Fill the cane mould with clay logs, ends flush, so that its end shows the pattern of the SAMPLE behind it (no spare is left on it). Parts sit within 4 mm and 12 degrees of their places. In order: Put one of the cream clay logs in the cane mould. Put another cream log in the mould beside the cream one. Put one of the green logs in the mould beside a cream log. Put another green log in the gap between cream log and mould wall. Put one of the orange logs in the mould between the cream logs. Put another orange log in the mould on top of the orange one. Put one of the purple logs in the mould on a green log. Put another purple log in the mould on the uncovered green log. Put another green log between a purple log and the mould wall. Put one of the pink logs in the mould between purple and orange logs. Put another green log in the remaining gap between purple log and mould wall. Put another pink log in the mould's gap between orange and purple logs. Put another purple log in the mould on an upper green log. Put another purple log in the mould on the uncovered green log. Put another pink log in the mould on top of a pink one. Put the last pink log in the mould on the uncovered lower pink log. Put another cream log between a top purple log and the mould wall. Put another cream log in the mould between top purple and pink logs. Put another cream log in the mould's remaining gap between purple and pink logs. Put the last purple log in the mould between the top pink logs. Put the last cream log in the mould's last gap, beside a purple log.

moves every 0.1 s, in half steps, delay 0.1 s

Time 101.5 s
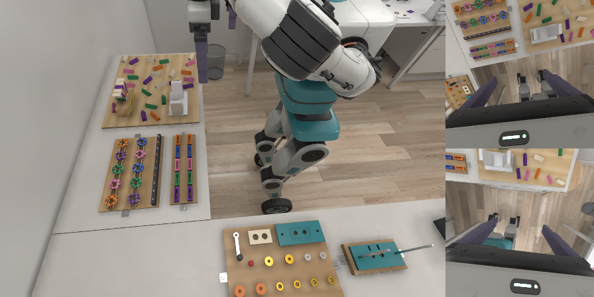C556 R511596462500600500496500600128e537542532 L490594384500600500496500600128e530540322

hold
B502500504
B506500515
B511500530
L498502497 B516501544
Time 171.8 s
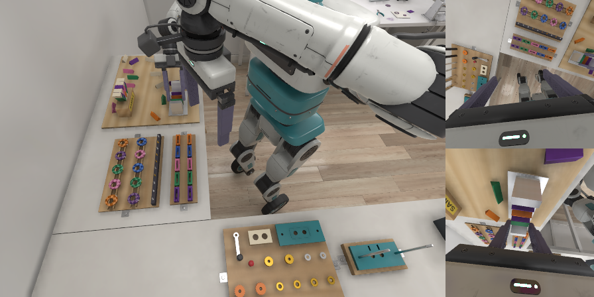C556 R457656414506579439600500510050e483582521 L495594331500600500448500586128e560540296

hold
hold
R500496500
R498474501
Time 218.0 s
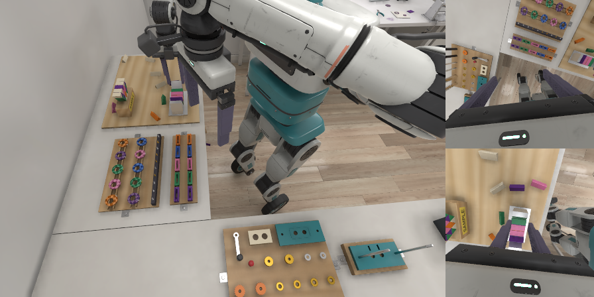C556 R456647432500600500600500510046e468572506 L495594331500600500448500586128e560540296

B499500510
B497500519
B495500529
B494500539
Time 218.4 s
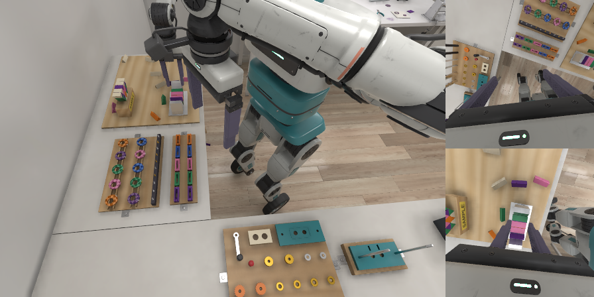C556 R456647428500600500599500514046e466572503 L499594329500600500445500583128e564540296

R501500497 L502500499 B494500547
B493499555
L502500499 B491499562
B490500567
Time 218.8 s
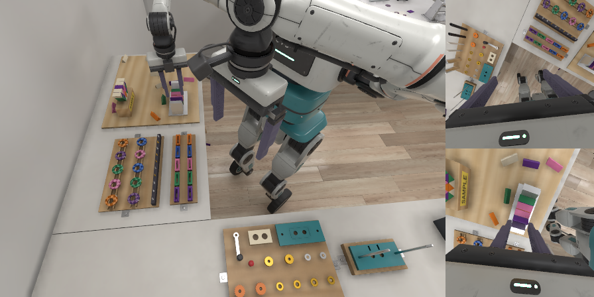C556 R457647412500600500596500529046e456572489 L516594321500600500433500574128e583540298

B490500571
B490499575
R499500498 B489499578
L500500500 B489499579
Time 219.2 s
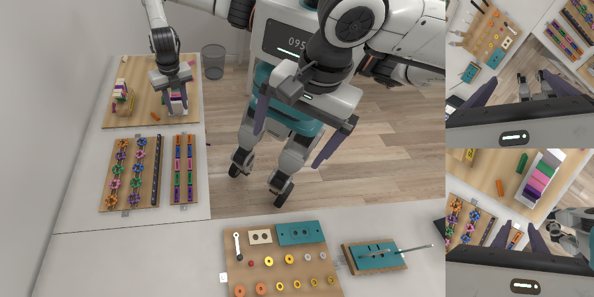C556 R463647392500600500588500547046e446572465 L538594314500600500420500559128e611540306

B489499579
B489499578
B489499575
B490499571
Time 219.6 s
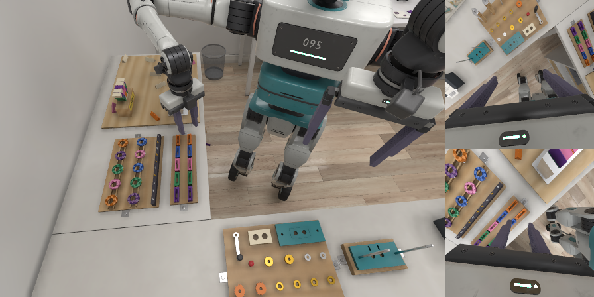C556 R476647367500600500573500569046e440572436 L570594313500600500407500535128e640540322

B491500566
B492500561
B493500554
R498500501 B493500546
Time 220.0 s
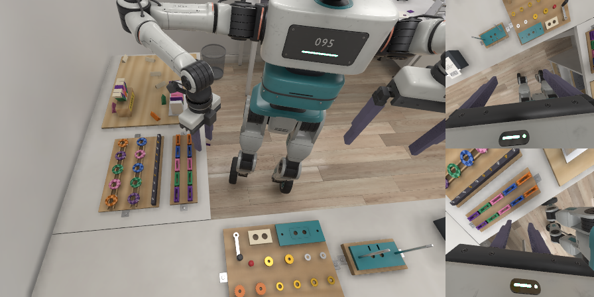C556 R490647352500600500557500582046e442572412 L593594317500600500401500516128e660540341

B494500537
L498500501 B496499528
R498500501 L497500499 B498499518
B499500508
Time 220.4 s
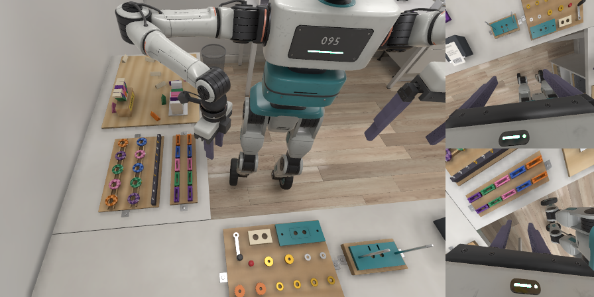C556 R499647346500600500548500588046e445572398 L605594321500600500400500506128e670540354

R498500501 L497500499 B497501501
B489500497
B479500495
B469500493
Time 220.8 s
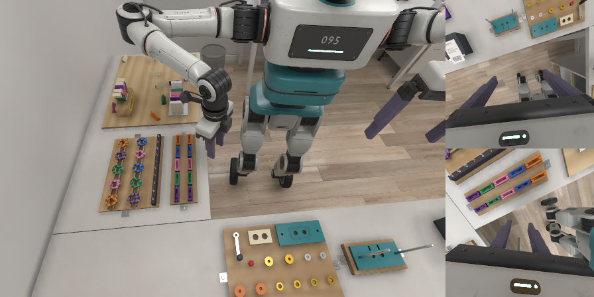C556 R499647348500600500548500588046e445572399 L605594324500600500400500506128e671540357

B460500491
B452500489
B446501488
B441501487
